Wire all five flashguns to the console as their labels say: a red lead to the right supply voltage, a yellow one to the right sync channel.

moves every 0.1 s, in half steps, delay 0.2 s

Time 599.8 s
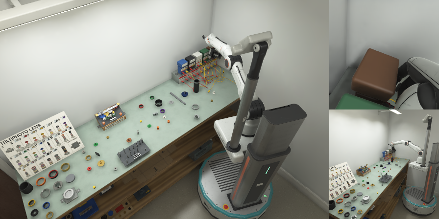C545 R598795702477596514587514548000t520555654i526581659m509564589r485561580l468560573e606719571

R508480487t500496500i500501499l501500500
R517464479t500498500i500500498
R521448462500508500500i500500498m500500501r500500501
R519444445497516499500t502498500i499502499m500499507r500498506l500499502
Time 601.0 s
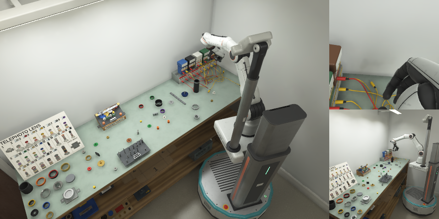C545 R591773656488596525599510511007t524547655i525587657m509563603r486558593l469556583e604682541

R461474382513524491500m500499502
R463474381515522490500
R463474381518518491500
R463474381519514492500m500500501
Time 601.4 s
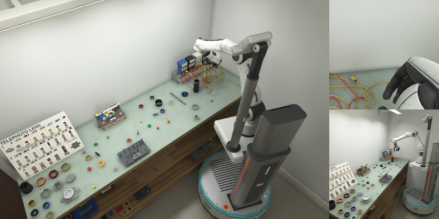C545 R583768634498593537600504496006t524547655i525587657m509562605r486557593l470555585e602673525

R463474381520508494500
R466476386520504494500
R472480403517500496500
R479484421512496500500
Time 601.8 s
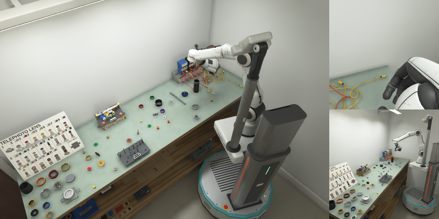C545 R575762610505585552599500490006t524547655i525587657m509561605r486557593l470555585e605667509

R484488439507496500500
R490490456504496499500
R495494477
hold
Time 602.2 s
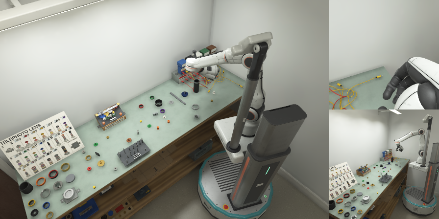C545 R571758597504581559600500493006t524547655i525587657m509561605r486557593l470555585e609665501

R500500500
hold
B500499500
B504492500
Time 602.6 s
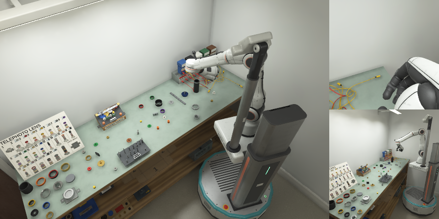C545 R571758596504581559600500493006t524547655i525587657m509561605r486557593l470555585e610665501

B510478500
R507500503501500502500 B515464500
B518456500
B519455500
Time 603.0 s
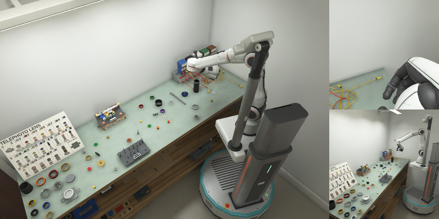C545 R581758603504581559600500493006t524547655i525587657m509561605r486557593l470555585e617665506

B517461500
B512473500
B506488500
hold
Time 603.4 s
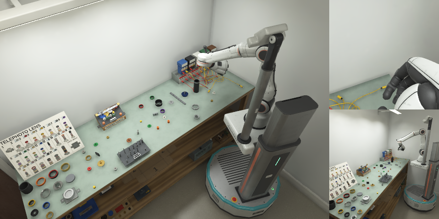C545 R594758613503581559600501493006t524547655i525587657m509561605r486558593l470555585e632665517

hold
hold
hold
hold
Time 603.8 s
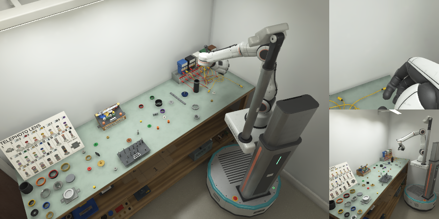C545 R593758612504581559600500493006t524547655i525587657m509561605r486558593l470555585e632665517

hold
hold
R510506515
R519514533
R526524550500504500500
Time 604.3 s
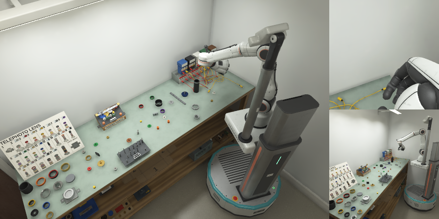C545 R594759614504581559600500493006t524547655i525587657m509561605r486557593l470555585e632665518

R531528561501506497500
R536536577501506497500
R542542590503506498500
R547544594503506498500
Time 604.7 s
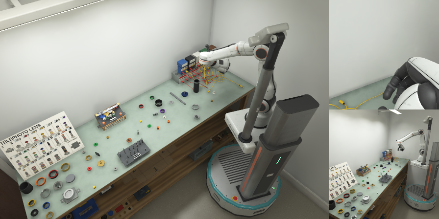C545 R599764625507581559599499490006t524547655i525587657m509561605r486557593l470555585e627668526

R547544594504504499500
R548544595506500501500
R551546596506498501500
R550548594507498503500
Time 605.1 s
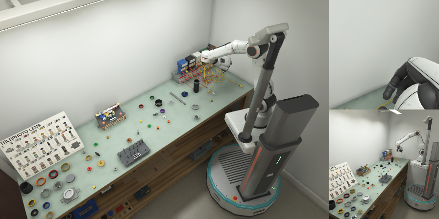C545 R609775645510580560599499486006t524547655i525587657m509561605r486558593l470555585e622673540

R548550591507498503500
R544558586504498502500
R541570576501496502500
R531584558498494501500
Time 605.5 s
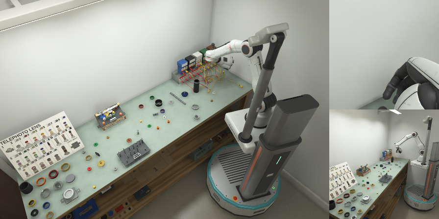C545 R620786666508578562599501487006t524547655i525587657m509561605r486557593l470555585e621681554

R520592537497492499500
R509584518497492499500
R505570504494494499500
R502550499
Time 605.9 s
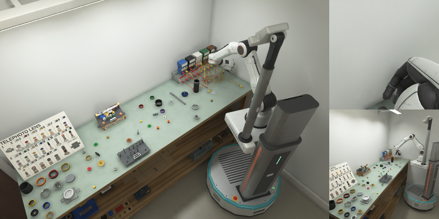C545 R625805678505580560600500491006t524547655i525587657m509561605r486558593l470555585e620691566

R501540497
R501520497
hold
hold
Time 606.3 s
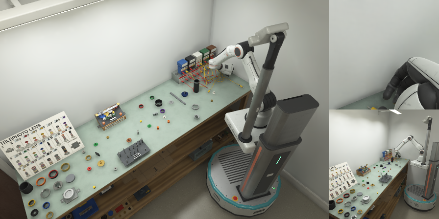C545 R626816678504581559600500493006t524547655i525587657m509561605r486558593l470555585e618696570

hold
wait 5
R501478497
R501456497498498501500
R502436499494494502500
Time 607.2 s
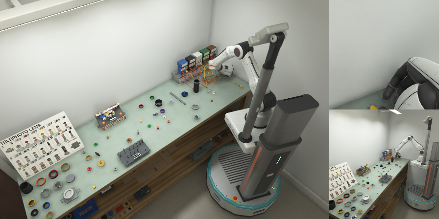C545 R625816678504581559600500493006t524547655i525587657m509561605r486558593l470555585e619695569

R506428498488488503500
R512420485477478505500
R511420476470468505500
R484436501470460505500
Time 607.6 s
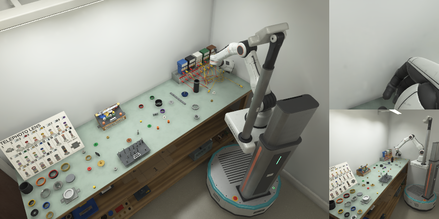C545 R626800676497586550600502503006t524547655i525587657m509561605r486558593l470555585e625685561

R455458534473454506500
R441476556477450505500
R442482562484450505500
R450486559491456504500
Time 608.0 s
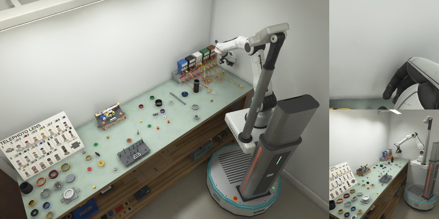C545 R619791679482594530595509530006t524547655i525587657m509561605r486557593l470555585e629682559

R459490551495466503500
R467492541499478503500
R476494530502490503500
R487496516
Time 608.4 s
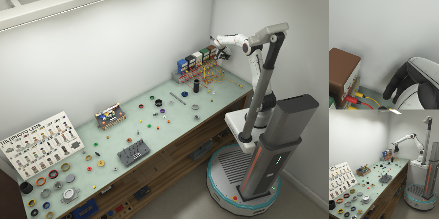C545 R607788691473595515581514557006t524547655i525587657m509561605r486558593l470555585e628688566

hold
hold
hold
R493512512
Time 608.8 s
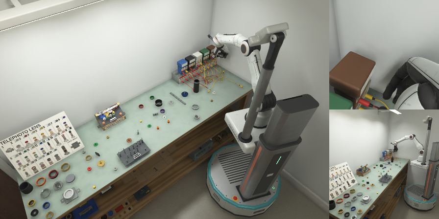C545 R605788694472595516580514558006t524547655i525587657m509561605r486558593l470555585e628689567

R482524524
R479530526t501503499i501497499m500500499r500500499l500500499
R482524519t501500500i500499500m499500500r500499500l500501500
R487518513t500502499i500497499m500500499r500500499l500500499
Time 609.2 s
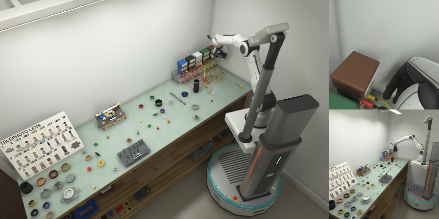C545 R603792697472595516580514558006t524547655i525587657m509561605r486557593l470555585e625694571

R491514508t500499500i499500500m500500501r500500501l501500501
R493512504i500499500
R497506502t500499501i500501500
hold
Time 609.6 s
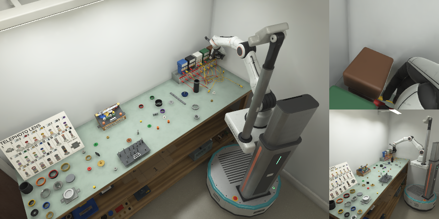C545 R600796701472595516580514558004t525548654i525586657m509561605r486557594l470555585e624698574

Rm500501500
Rt500503500i500497500
Rt500505500i501495500
Rt500505500
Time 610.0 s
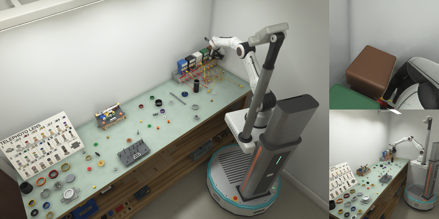C545 R599797701472595516580514558004t525548655i525586657m509562605r486557594l470555585e624698574

Rt500499500i501495500
Ri500495500
Rt500503498i500497498r500500499l500500499
Rt501513494i501490493m500500496r500500496l500501497
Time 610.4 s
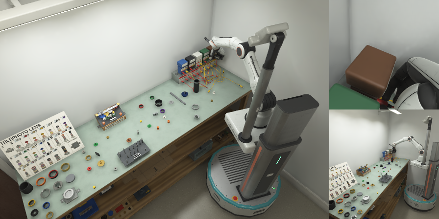C545 R599797701472595516580514558000t525549655i526580657m509562605r486557594l470555585e624698574

Rt502521490i503483489m500499495l501500496
Rt503521489i504481489m500500495r500500496l501501496
Rt503520490i501480489m500500495r500500496l501501496
Ri499480488m500500496r500501496
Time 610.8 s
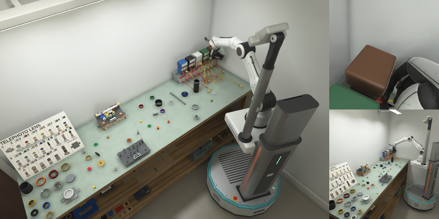C545 R600797701472595516580514558000t525554654i532579656m509562600r486557590l470556581e624698574

R501498497m500500496r500501496l501501497
Rm500500496r500501496l500501497
Rm500500496r500501496l500501497
R502500496m500500496r500501496l500501497
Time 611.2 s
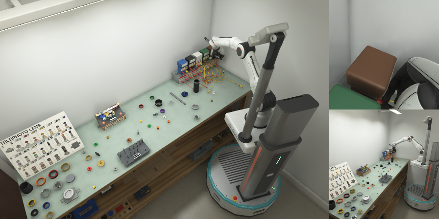C545 R599797701472595516580514558000t523554654i526578656m509562594r486558584l470558576e624698574

R504500495
R506500494m500502498r499502498l500501498
R504500492
R506498491
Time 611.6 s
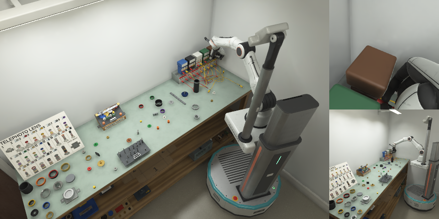C545 R599797701472594516580514558000t524554654i526578656m509563590r486559581l469559573e624698574

R508498490t504520489i504481489m500501499r500501499
hold
R510500489
R510500489
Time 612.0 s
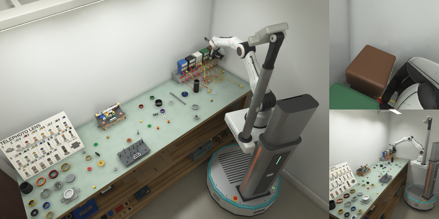C545 R599797700472595516580514558000t525553654i526578656m509564589r486561580l469559572e624697574

R511498491
R511498491
hold
R504498495
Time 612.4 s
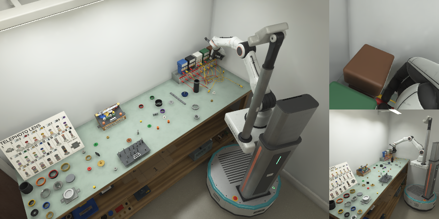C545 R601797699472595516580514558000t525554654i526578656m509564589r486561580l469559572e624696573

hold
hold
hold
R514498481
R527498461501500497500
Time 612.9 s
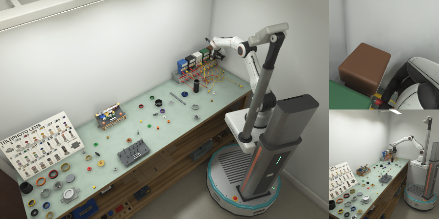C545 R601797698472595516580514558000t524554654i526578656m509564589r486561580l469559572e625696573

R534496439503498493500
R535496422503496491500
R536500405507494486500
R536502390511490481500
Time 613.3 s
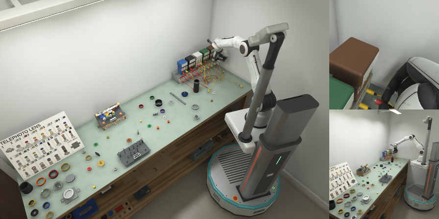C545 R606797689474595517580511559000t524554654i526578656m509564589r486561580l469559572e627686564

R532506385512484482500
R531510384515480486500
R527520384512478492500
R524534384507478500500
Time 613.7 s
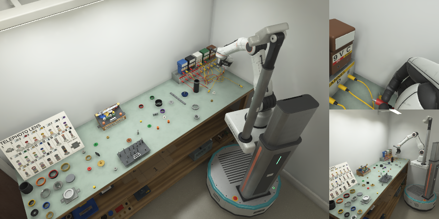C545 R614798666484596524574496567000t524554654i526578656m509564589r486561580l469559572e631674546

R517552391499478506500
R509566401492480505500
R504568423489484505500
R501564444486488504500
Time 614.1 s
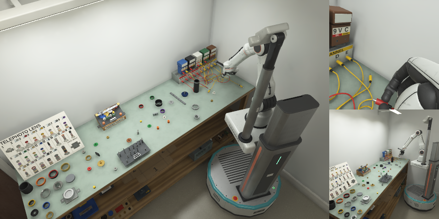C545 R617809639479595524560493579000t524554654i526578656m509564589r486561580l469559572e636669536

R500556467
R500546486
R501528494498500501500
R502508499
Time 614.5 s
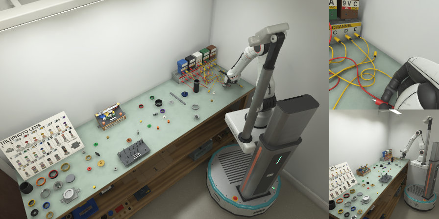C545 R617820630476596517556499583000t524554654i526578656m509564589r486561580l469559572e634671542

hold
hold
Rt504518490i503484490
Rt501508496i501493496
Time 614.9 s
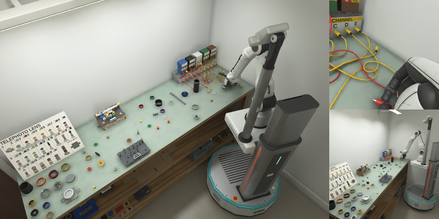C545 R617823630476596516556500583000t524554654i526578656m509564589r486561580l469559572e634672543

Rt500499500i499500500
Rt500499500i497501500
Rt501499500i499502500
Rt500498500i499502500
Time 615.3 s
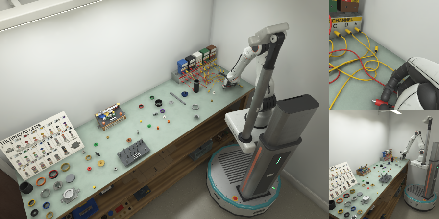C545 R617822630476596516556500583000t523552654i527579656m509564589r486561580l469559572e634672543

Rt501496500i499504500m500500501r500500501l500500501
Rt500495500i499506500m500499507r500498506l500500504
Rt500497500m500499508r500498505l501497507
Rt500499500m500500508r500498509l502495506
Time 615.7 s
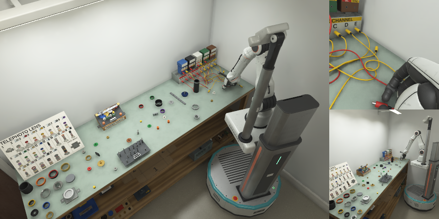C545 R617822630476596516556500583003t524549654i526583656m509564590r486560581l469559573e634672543

Rm499499508l501498506
R502492499m500500503r500499506l501499505
R503482498m500500503r500500503l500500503
R513472491m500500503r500500502l500500502
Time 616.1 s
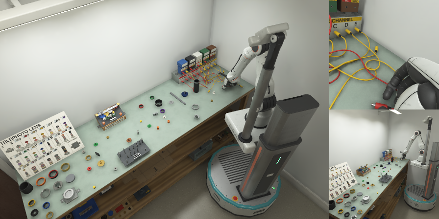C545 R617822630476596516556500583006t524547654i525587656m509563601r486557591l470555583e634672542

R525470484m500499504
R522478486
Rr500500501
hold
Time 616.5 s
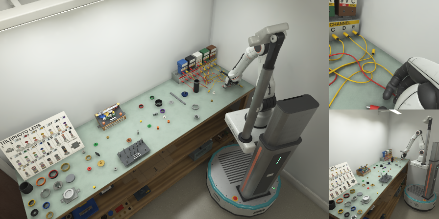C545 R620817628475595517556500583006t524547654i525587656m509562605r486557593l469555584e637669535

hold
R499478503t500501500i500499500
R498460508t500502499i500498499
R493460533502502499500t501509496i501492496m500500497r500500497l501500498
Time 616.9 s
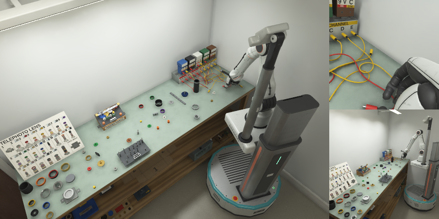C545 R620816627476596516556500583006t524547654i525587656m509562605r486557594l469555585e638668534

R487474561505506497500t501500500i500499500m500500501r500499500l501500500
R479486588504510495500t501506498i501494498m500500499r500500498l500500499
R473492604504514495500t499498502i499501502m499500502r500500501l500500501
R473496611502518496500t500503499i501497499m500500499r500500499l500500499
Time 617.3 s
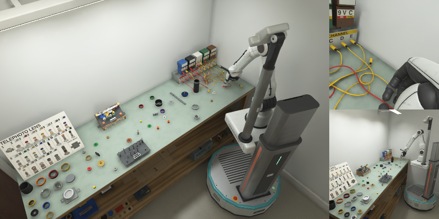C545 R619809637478596519559497581000t525551653i526583655m509562604r486557593l470555584e636669537

R474500610498520497500t499497502i499502502m500500501r500500501l500500501
R474500613497522499500r500500501
R474500613498524504500
R474500610497522507500
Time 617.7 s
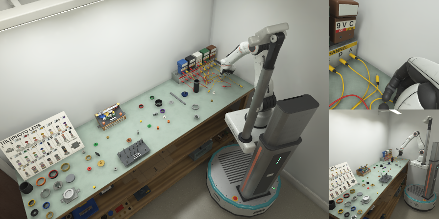C545 R613809662483596521569497572000t524552654i526582656m509561604r486557593l469555584e629679554

R477502604497518509500
R482504589499514510500
R484508570502508506500
R487512549502504503500
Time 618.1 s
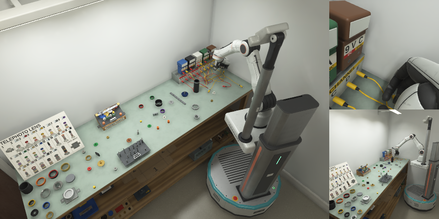C545 R607810688480596519580505560000t524550654i525583657m509562605r486557594l469555585e624692569

R490516533
R495512515
hold
R502496499
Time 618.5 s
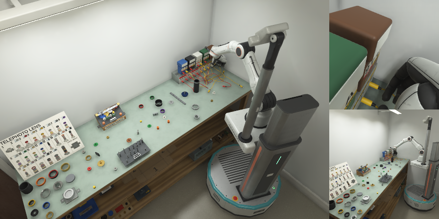C545 R604813696479596520581506559000t524550654i525583657m509562605r486557594l469555585e622699575

hold
R502500499
R499508503
R496516505
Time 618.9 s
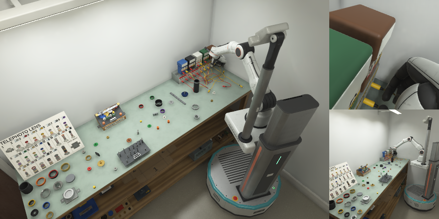C545 R604814696479596520581505559000t524550654i525583657m509562605r486557594l469555585e622699575

R496518505
R497514502t500501500i500499500
R498508501
R499504498
